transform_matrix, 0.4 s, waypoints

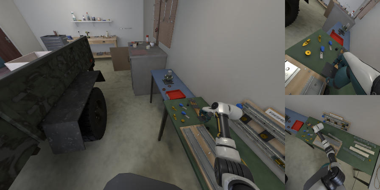R 609 -347 91, 0 0 -100, 94 34 0, 26, tips 15 19 124, 15 75 125, 6 45 63, -10 42 56, -22 42 50. Base. Camera 77 13 698, 75 16 -64, 20 -98 0
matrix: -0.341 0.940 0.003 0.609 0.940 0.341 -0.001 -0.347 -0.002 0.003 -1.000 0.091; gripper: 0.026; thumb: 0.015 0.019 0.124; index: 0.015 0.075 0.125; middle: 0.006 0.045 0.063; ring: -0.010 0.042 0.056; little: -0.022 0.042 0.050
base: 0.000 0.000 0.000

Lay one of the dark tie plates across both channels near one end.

matrix: -0.341 0.940 0.002 0.609 0.940 0.341 0.000 -0.348 0.000 0.002 -1.000 0.090; gripper: 0.011; thumb: 0.014 0.034 0.121; index: 0.017 0.059 0.122; ring: -0.010 0.043 0.056; little: -0.021 0.041 0.051
base: -0.089 0.031 -0.002
